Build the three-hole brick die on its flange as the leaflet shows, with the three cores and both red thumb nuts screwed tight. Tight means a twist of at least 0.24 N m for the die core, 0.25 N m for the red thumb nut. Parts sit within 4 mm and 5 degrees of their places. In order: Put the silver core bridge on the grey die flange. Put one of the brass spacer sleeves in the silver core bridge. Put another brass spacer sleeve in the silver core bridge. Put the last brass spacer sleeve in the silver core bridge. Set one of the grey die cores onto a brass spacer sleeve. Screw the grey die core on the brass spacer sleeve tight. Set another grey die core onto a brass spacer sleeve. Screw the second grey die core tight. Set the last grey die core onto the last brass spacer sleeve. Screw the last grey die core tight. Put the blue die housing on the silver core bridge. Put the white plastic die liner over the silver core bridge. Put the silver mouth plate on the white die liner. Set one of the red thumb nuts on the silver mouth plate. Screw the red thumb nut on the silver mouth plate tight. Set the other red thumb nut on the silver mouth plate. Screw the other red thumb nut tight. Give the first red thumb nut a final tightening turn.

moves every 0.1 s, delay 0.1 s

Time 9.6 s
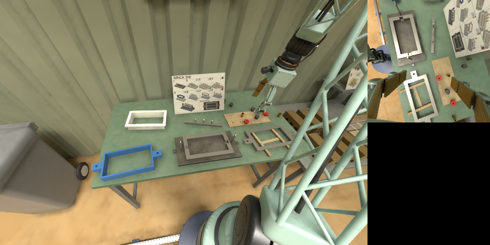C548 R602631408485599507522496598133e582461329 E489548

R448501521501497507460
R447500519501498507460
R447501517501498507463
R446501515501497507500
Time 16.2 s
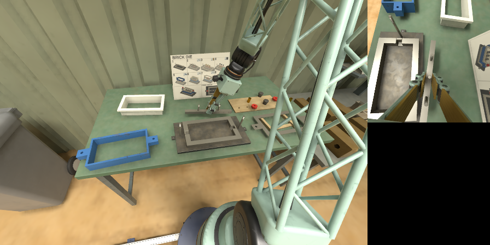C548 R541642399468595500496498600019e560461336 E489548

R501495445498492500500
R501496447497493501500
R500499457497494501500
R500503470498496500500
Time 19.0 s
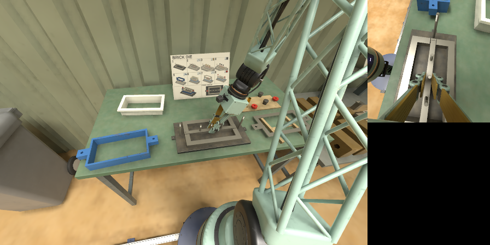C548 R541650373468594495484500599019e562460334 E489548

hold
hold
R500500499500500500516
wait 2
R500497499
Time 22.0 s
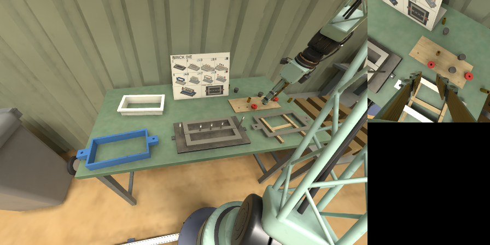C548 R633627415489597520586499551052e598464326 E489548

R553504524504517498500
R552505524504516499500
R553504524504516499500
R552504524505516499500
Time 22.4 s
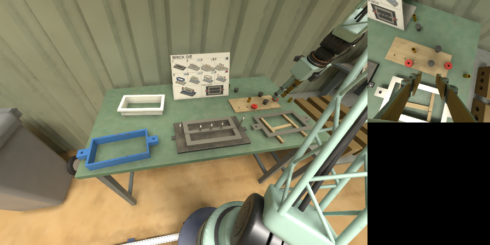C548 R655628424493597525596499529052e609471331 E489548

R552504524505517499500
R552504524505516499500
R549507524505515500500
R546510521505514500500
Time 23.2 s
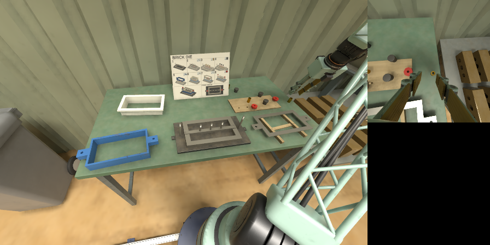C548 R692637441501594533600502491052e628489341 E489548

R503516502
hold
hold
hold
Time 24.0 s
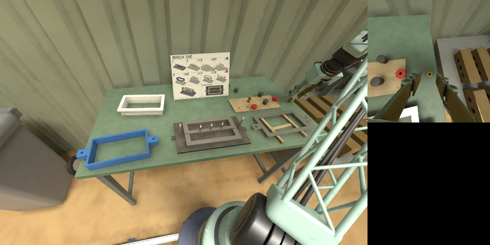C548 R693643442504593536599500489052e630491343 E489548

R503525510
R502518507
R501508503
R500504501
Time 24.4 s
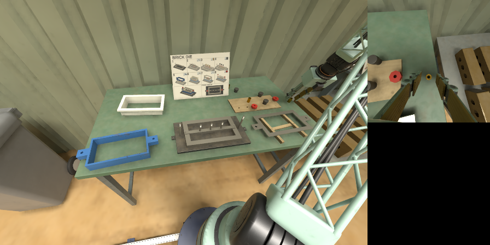C548 R694651445504594534599500489052e632497347 E489548

hold
R500500500500500500460
R500500500500500500460
R500500500500500500460
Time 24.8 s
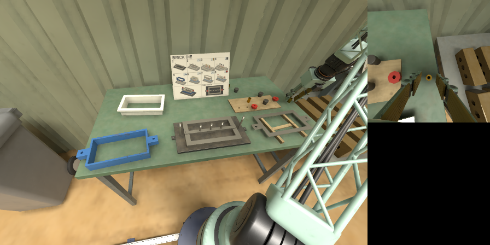C548 R694652445504594535599500489051e632497347 E489548

R500500500500500500460
hold
hold
hold
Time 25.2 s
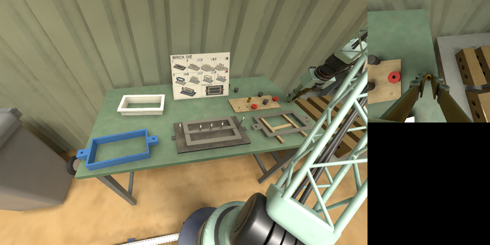C548 R694652446504594535599500489018e632497347 E489548

hold
R499486499500498500500
R496471498499495500500
R485460493498490500500
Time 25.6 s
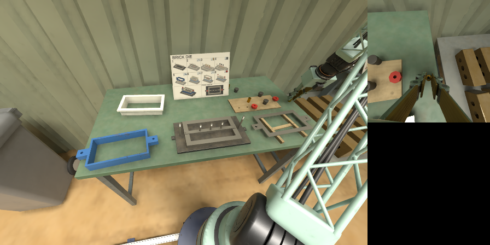C548 R694646445503594535600500492018e630494345 E489548

R474463489497487499500
R461473482497485499500
R453483479496485500500
R449493478496486501500
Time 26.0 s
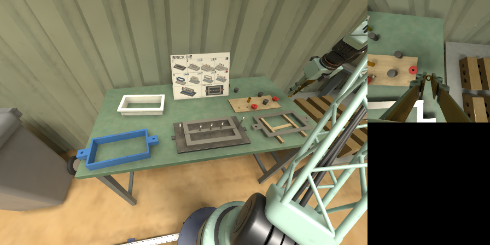C548 R679634438499595532599497512017e621482339 E489548

R447496477496487502500
R446497476497487502500
R446497477497487502500
R446497477497487502500
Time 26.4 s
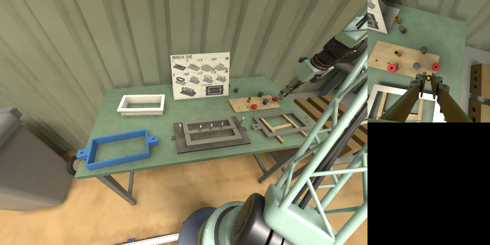C548 R656632429494595529595497530017e610472333 E489548

R447498477497487502500
R447498477497486502500
R447497477497486502500
R446497477498487503500
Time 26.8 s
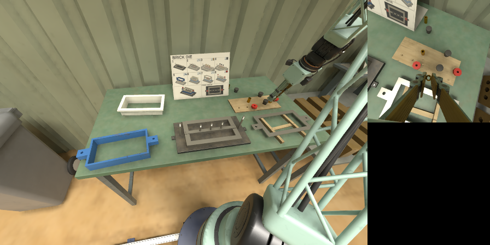C548 R634631419489596525588497548017e599465328 E489548

R446497477498487503500
R447498476498486503500
R447498476498486503500
R447497477499487503500
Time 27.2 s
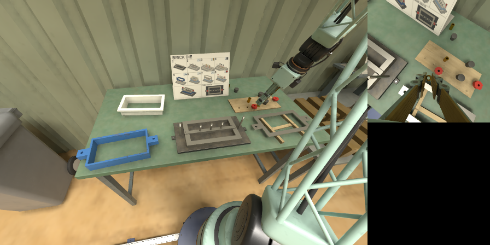C548 R612630409484596522578499563017e589459323 E489548

R446497477499487503500
R446497476499487503500
R447498476499488503500
R447497477499488503500
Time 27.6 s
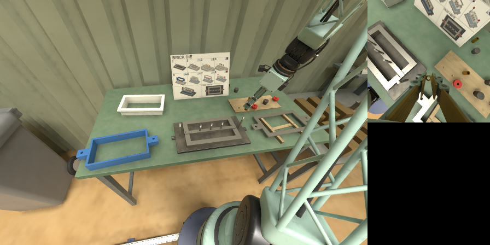C548 R589629399479596519565499576017e578454317 E489548

R447497477499488503500
R446497477500489504500
R446497477500490504500
R447497476500490504500
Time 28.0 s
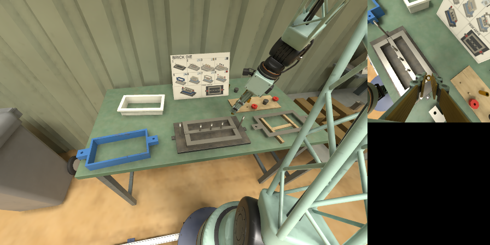C548 R567628389475596516553500585017e568450311 E489548

R447497476500490503500
R447497476500490504500
R447497477500490504500
R448497477500490504500
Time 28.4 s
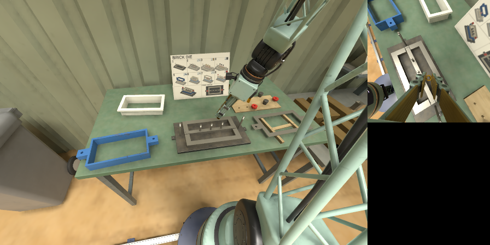C548 R544626379472595513541500591017e559447305 E489548

R449498477500491504500
R459502482500493504500
R471504487500495504500
R485504493
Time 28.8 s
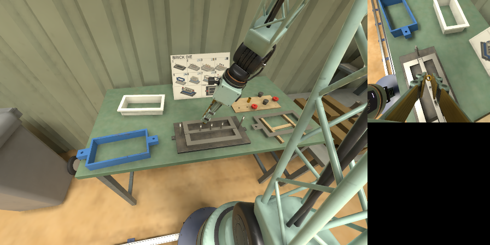C548 R527627371469594511531499595017e552445302 E489548

hold
hold
hold
hold
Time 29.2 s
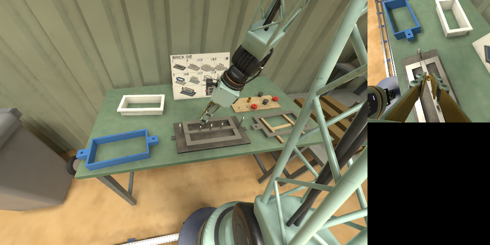C548 R526627370466594510531501595017e552446303 E489548

R499502500
R498504500
R499505500
R499504500
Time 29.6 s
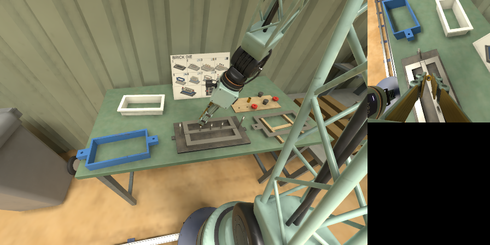C548 R526629370467594510531501595017e552446304 E489548

R500505500
R500505500
R500505500
R500504500
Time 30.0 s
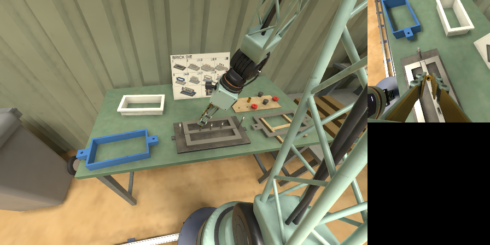C548 R525631370466594510531501595017e552447307 E489548

R500503500
hold
hold
R500507500500500499500
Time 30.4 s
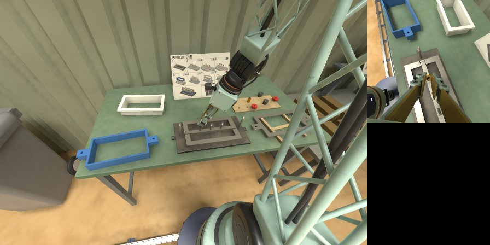C548 R525632370466594510531501595017e552447308 E489548

R500515500
R500520501
R501518500
R500515500
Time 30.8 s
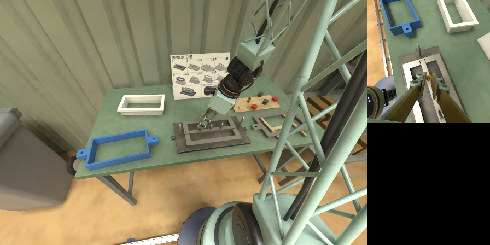C548 R525639371467594510530501595017e552451316 E489548

R500511499
R500506500
hold
hold
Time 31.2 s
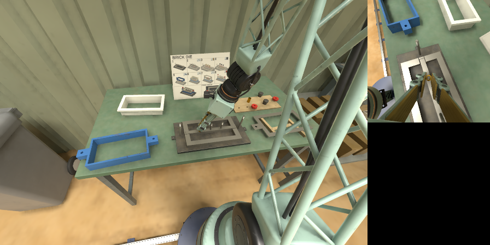C548 R525642371467594510531500595017e552452319 E489548

R500501500500500500518
hold
hold
R500498500
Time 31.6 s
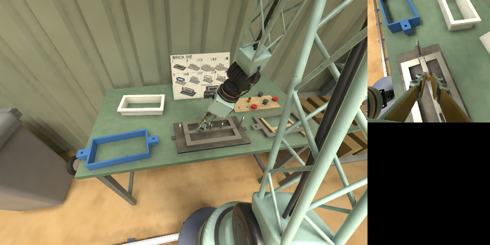C548 R526642371467594510531500595031e552452319 E489548

R500488500500501500500
R502477501499503499516
R510475507498509498500
R519480515497515498500
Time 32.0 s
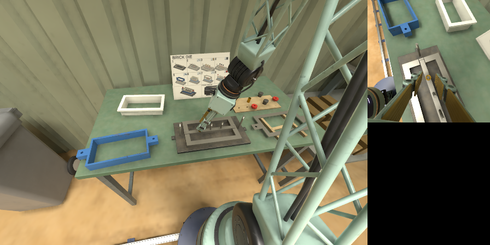C548 R527634372469594512537501593052e552448310 E489548

R529489523497518498500
R535496528497518497500
R539501530498518497500
R540502531498519496500
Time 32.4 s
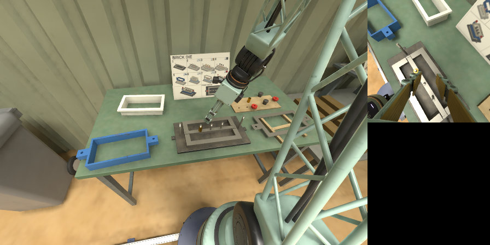C548 R541631382474596514559504580052e557449310 E489548

R541502530499519496500
R540502531499519496500
R540502530500519496500
R540502531501519496500
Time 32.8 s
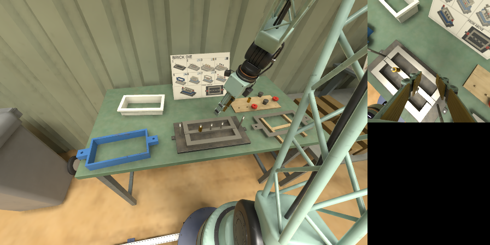C548 R558632395482597518579504561052e562451316 E489548

R540502530501519496500
R540502530501519497500
R540503531502519497500
R541502531502519497500
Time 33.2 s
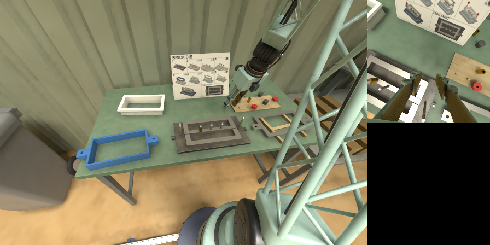C548 R575633408489597521593502537052e568455322 E489548

R540501530502519497500
R540502531503519497500
R540502530503519497500
R540502530503519497500
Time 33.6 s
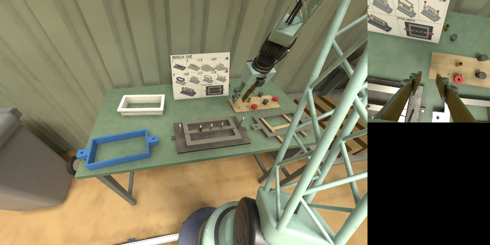C548 R592633421497597525599501511052e573459329 E489548

R540502531504519498500
R540503530505519498500
R539506530505519498500
R535509527505518498500
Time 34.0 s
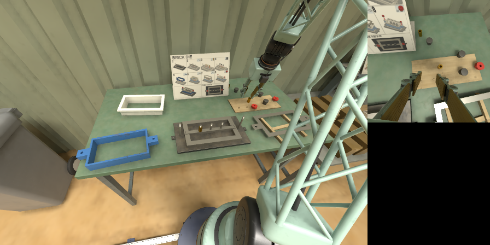C548 R608634434504596528599500483052e579464336 E489548

R526514519505515498500
R515517511504511498500
R506512505
hold
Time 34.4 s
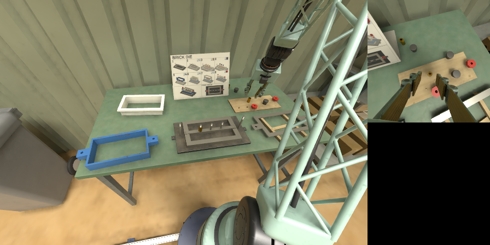C548 R616640440510595531595501468052e582469342 E489548

R500500499
hold
hold
hold
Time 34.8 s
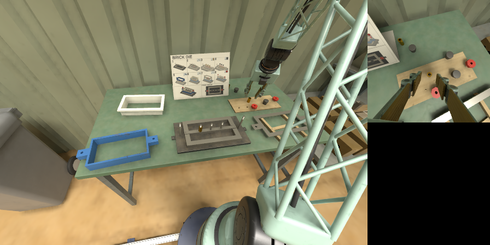C548 R616640440511594532595500468052e582469342 E489548

R503511503500501500500
R505521507
R505524509
R503518506
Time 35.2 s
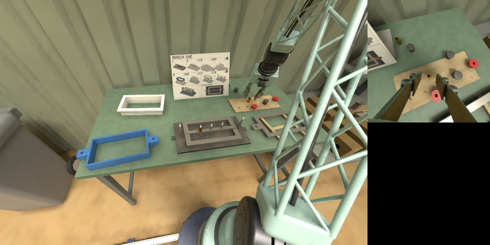C548 R617647442511594531594500467052e584473347 E489548

R501509503
R500504501
hold
R500500500501500500460
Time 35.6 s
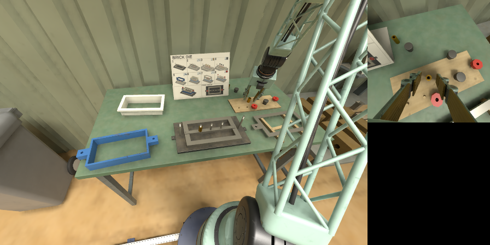C548 R618649443511594531594500467052e585475349 E489548

R500501500500500500460
R500500500500500500460
R500500500500500500469
hold
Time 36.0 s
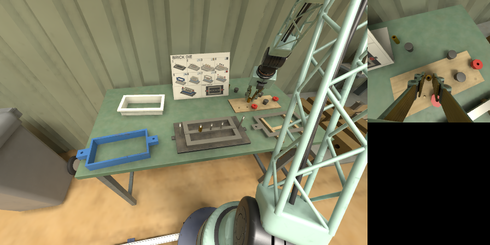C548 R618649443511594532594500467019e585475349 E489548

hold
hold
hold
R499486500500502500500
R497472497500504500500
